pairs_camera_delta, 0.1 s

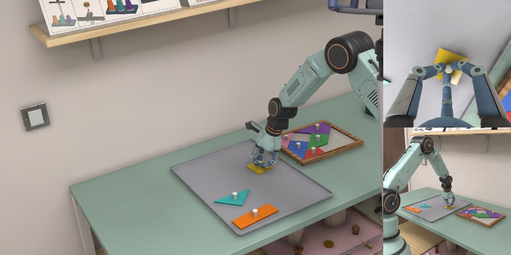R 246 125 1797, -22 75 62, 90 -9 43, 11, tips 0 -11 146, 14 8 146, -12 7 146. Base. Camera 965, -9 -89 -45

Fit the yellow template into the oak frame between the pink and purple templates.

position x=+0 y=-4 z=-2 grip=-11 thumb thumb_x=+0 thumb_y=+11 thumb_z=-5 index index_x=-12 index_y=-7 index_z=-7 middle middle_x=+13 middle_y=-7 middle_z=-8
